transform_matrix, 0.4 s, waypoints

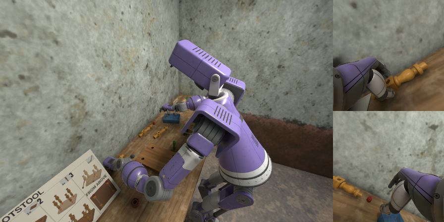R 541 -320 901, 49 -8 -87, 86 -14 50, 34, tips 15 13 124, 15 80 125, 6 44 74, -10 40 66. L 636 249 786, 37 -8 -92, -93 -2 -37, 28, tips 15 -25 124, 24 -68 125, 6 -68 125, -10 -40 61. Base. Camera -19 666 1583, 41 -76 -50, -89 -45 -4
right matrix: 0.162 0.857 0.489 0.541 0.987 -0.140 -0.081 -0.320 -0.001 0.496 -0.868 0.901; gripper: 0.034; thumb: 0.015 0.013 0.124; index: 0.015 0.080 0.125; middle: 0.006 0.044 0.074; ring: -0.010 0.040 0.066
left matrix: -0.015 -0.927 0.374 0.636 -0.997 -0.017 -0.080 0.249 0.081 -0.374 -0.924 0.786; gripper: 0.028; thumb: 0.015 -0.025 0.124; index: 0.024 -0.068 0.125; middle: 0.006 -0.068 0.125; ring: -0.010 -0.040 0.061
base: 0.000 0.000 0.000

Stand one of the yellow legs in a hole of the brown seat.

right matrix: 0.162 0.857 0.489 0.542 0.987 -0.140 -0.081 -0.320 -0.001 0.496 -0.868 0.901; middle: 0.005 0.044 0.074; ring: -0.010 0.040 0.065
left matrix: -0.015 -0.927 0.375 0.636 -0.997 -0.017 -0.080 0.249 0.081 -0.375 -0.924 0.790; gripper: 0.014; thumb: 0.017 -0.046 0.118; index: 0.022 -0.058 0.123; middle: 0.006 -0.059 0.122; ring: -0.010 -0.041 0.057
